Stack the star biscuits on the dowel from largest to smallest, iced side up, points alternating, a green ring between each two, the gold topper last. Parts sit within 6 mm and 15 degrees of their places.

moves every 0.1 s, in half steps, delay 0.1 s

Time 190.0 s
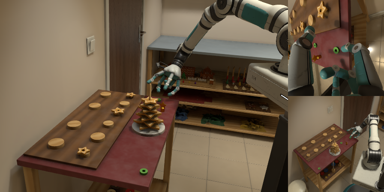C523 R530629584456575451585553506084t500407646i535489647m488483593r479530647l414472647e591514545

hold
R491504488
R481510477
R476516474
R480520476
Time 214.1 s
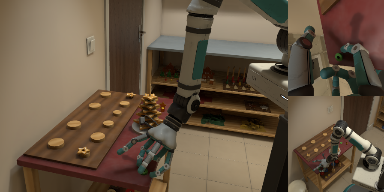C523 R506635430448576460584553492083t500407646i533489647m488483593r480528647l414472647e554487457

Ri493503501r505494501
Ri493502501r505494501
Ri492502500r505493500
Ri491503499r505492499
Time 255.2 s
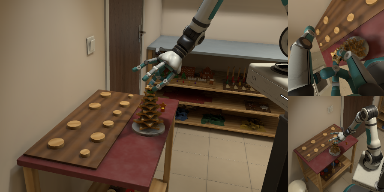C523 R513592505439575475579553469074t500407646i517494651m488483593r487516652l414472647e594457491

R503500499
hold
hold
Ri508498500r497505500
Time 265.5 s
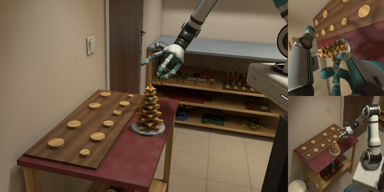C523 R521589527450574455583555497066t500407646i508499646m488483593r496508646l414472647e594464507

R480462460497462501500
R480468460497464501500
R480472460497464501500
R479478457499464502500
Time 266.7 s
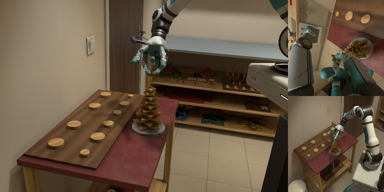C523 R510579504483572433571556542066t500407646i508499646m488483593r496508646l414472647e583467501

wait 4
R504498500
hold
hold
hold
R502504497503500499500
R502510497
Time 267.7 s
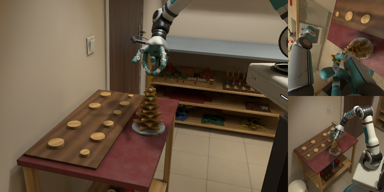C523 R510579504483572433571556542066t500407646i508499646m488483593r496508646l414472647e583467501

R502512497
R503510499
R503510499
R503510499
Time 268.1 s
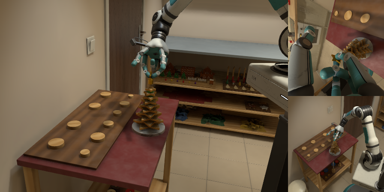C523 R510581504483573434571555543066t500407646i508499646m488483593r496508646l414472647e582467501

R503512499
R503512499
R503510499
R503508499
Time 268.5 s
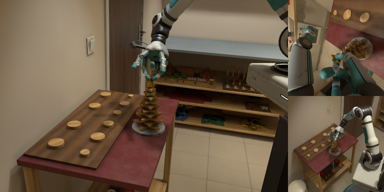C523 R510584504483573434572555543066t500407646i508499646m488483593r496508646l414472647e581469502

R503504499
hold
hold
Ri507498501r495506501
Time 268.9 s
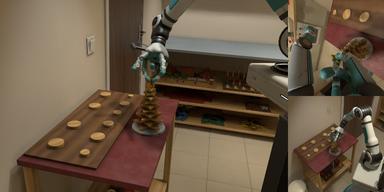C523 R510586504483573434571555543066t500407646i508499646m488483593r496508646l414472647e580469502

hold
Ri507497501r495506501
Ri507497500r495506500
Ri507497500r495506500
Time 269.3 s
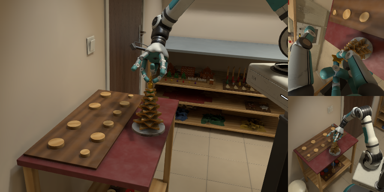C523 R510586504483573434571555543071t500407646i515496647m488483593r491514647l414472647e580469502

Ri507497500r495506500
Ri507497499r495506499
Ri508497500r494507500
Ri508497500r495506500
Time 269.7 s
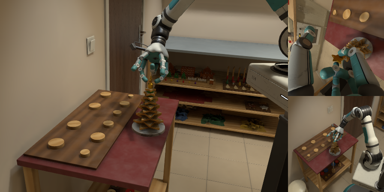C523 R510586504483573434571555543076t500407646i522493646m488483593r486519646l414472647e580469502

hold
hold
hold
R503488499
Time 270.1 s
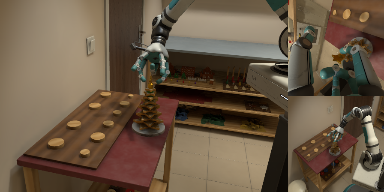C523 R510586504483573434571555543080t500407646i529491646m488483593r482524646l414472647e580469502

R503474499
R503458499
R503448499
R509448501
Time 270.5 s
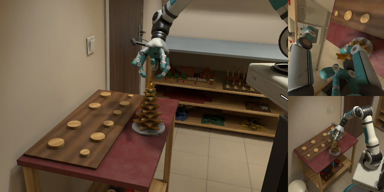C523 R510579504483573434571555543080t500407646i529491646m488483593r482525646l414472647e583467501

R516452505
R529460511
R542470516
R550482521
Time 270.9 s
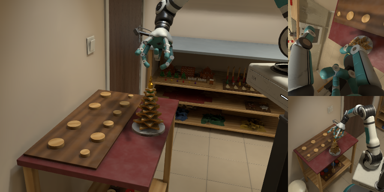C523 R515570505483573434571555543080t500407646i529491646m488483593r482525646l414472647e588462498

R552490522501498498500
R542496516
R529498511
R516498505500500500500
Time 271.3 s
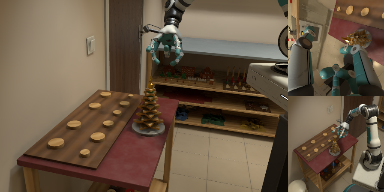C523 R525569510484573434572555543080t500407646i529491646m488483593r482525646l414472647e594460498

hold
hold
hold
hold
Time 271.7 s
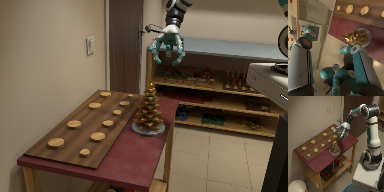C523 R525568510484573434572555543080t500407646i529491646m488483593r482525646l414472647e595459498

hold
hold
hold
hold
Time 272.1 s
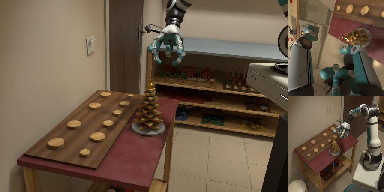C523 R525568510484573434572555543080t500407646i529491646m488483593r482525646l414472647e595459498

hold
hold
hold
hold
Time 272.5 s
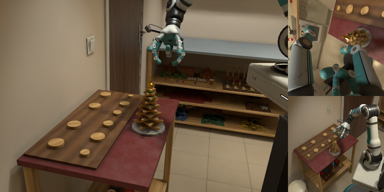C523 R525568510484573434572555543080t500407646i529491646m488483593r482525646l414472647e595459498

done
